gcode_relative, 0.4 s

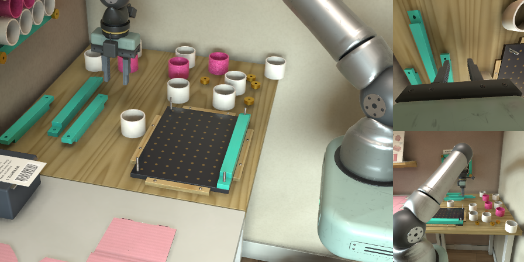R 671 -143 81, 3 0 -100, -100 0 -3, 39. Camera 203 1015 747, 18 -81 -55, -97 -23 3

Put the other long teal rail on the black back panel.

G91 G1 X73.5 Y-17.2 Z-11.4 A0.0 B-0.7 C0.0 S39.3
